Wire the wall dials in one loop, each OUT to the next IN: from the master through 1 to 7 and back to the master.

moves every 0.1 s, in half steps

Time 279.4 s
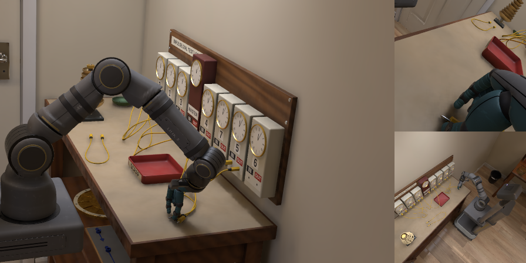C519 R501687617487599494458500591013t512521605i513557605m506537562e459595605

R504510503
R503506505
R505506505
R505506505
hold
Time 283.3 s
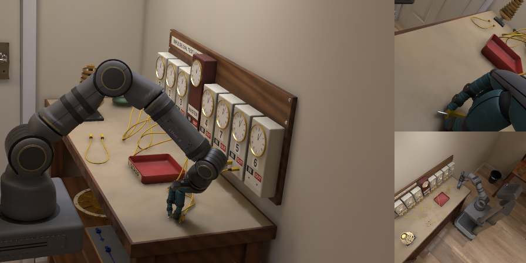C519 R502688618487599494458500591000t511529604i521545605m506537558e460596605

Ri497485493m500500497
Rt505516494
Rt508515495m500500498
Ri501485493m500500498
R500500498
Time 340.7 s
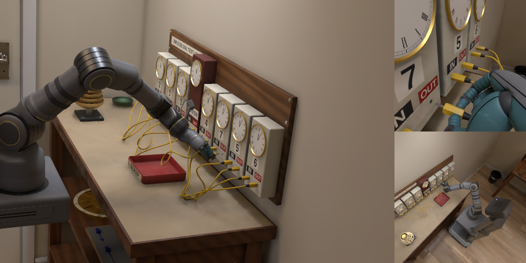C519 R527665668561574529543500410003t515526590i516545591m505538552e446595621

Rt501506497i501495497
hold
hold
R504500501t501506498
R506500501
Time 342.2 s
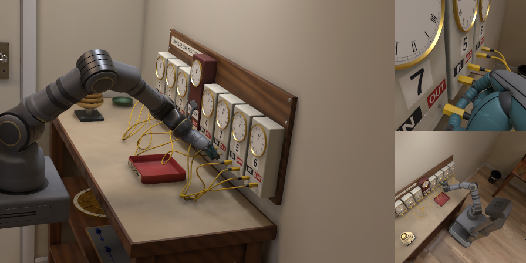C519 R530665669562573530543500410003t516527590i516546591m505538553e447597621

R513500504t503521488i505482486
R513500508t504522486i505480484m500500499
R511500508
R513500508
R515500509t503522486
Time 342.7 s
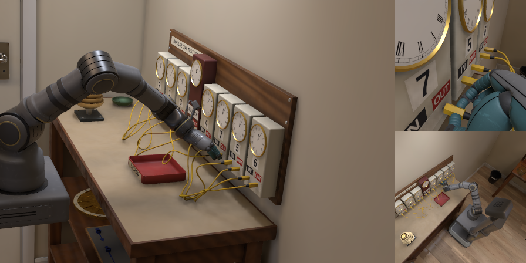C519 R531665669562573531545500410002t515527590i516546591m505538553e448597622

R516500511
R513502508
R513500508
hold
hold
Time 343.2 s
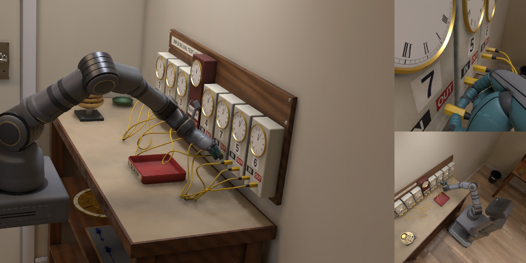C519 R532666670562573531544500410002t515527590i516546591m505538552e449598622

hold
R504500503t501512494i502488493
R498500498t501500500i500499500
R496500497t500499500i500501500
Rt500498500i499502500
Rt500498499i500502499
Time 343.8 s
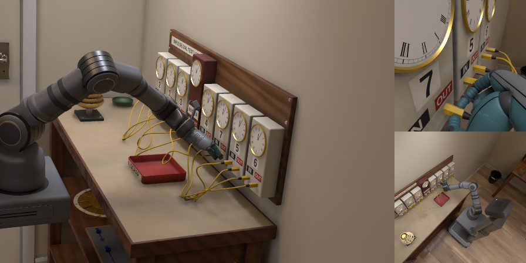C519 R532666670562573531545500411005t515525591i515548592m505538552e448597622

Rt500497500i500502500
Rt499493501i499509500m500499504
Rt499496500i499508500m500500505
Rt499499500i499506500m500500506
Rt500502500m500500505
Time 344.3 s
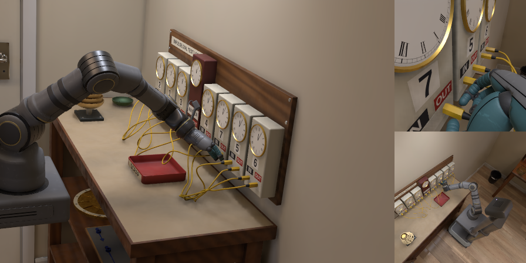C519 R532666669561573531545500411014t514521590i515556591m505537557e448597622

R496492499t500501500i500501500m500500505
R485472495500498500500m500499504
R475456491498488500500i500501500m500500503e463466477
R470450486496462497500e441450457
R468454484493438495500e421442445
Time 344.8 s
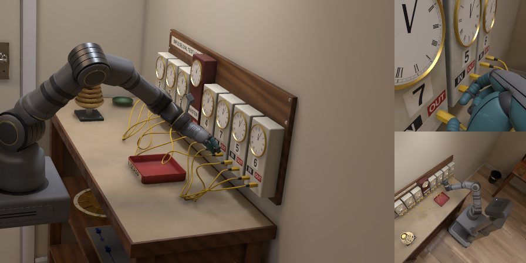C519 R528660669559573535551499414013t514522590i514557591m505537563e443592618

R466460484493422493500e408442447
R464466487494418491500e409452453
R461468491493416493500e419466455
R461470493493416495500
R462468497492416497500
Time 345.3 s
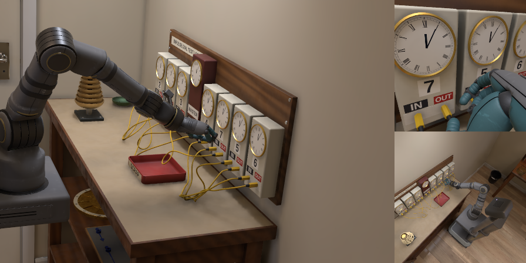C519 R520652667535572560590491458013t514522590i514557592m505537563e425583608

R463466501494416497500
R465462504494416497500
R467462504492416499500
R467462504490416500500
R466464506488416500500
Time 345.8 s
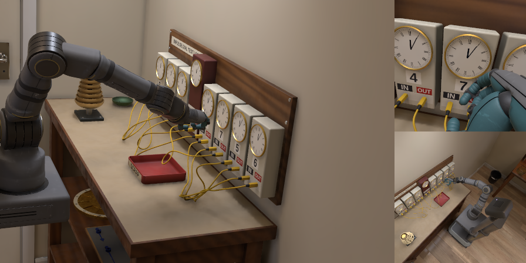C519 R510644668492577564596489525013t514522590i514557592m505537563e421584600

R466464506487416502500
R464464506486416501500
R464464506482416501500
R462464507480416496500
R462466507479416494500
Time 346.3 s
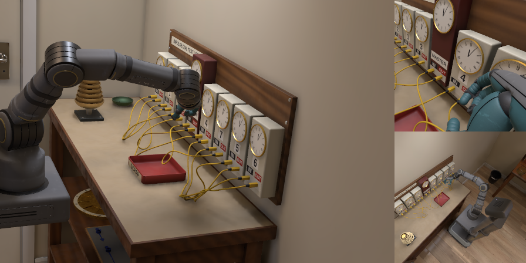C519 R501636669460584537563495577013t514522590i514557592m505537563e431589601

R466470506483426495500
R479480504488452498500
hold
hold
hold
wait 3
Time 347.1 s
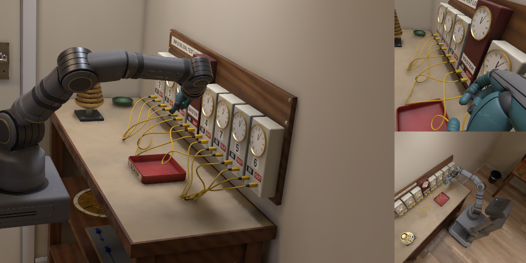C519 R497633669454587520540500592013t514522590i514557592m505537563e438593605

hold
R500500502
hold
hold
hold
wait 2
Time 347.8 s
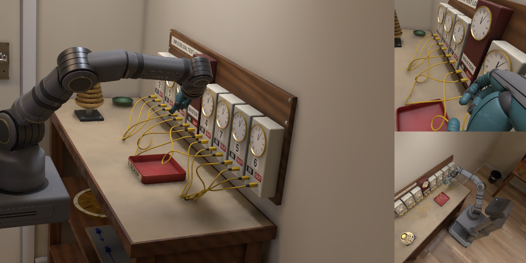C519 R497633669454586520540500592013t514522590i514557592m505537563e438592605

hold
hold
hold
hold
hold
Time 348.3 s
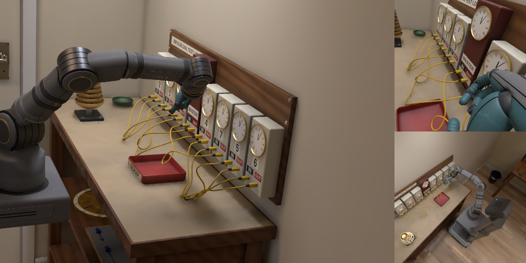C519 R497633669454586520540500592013t514522590i514557592m505537563e438592605

done
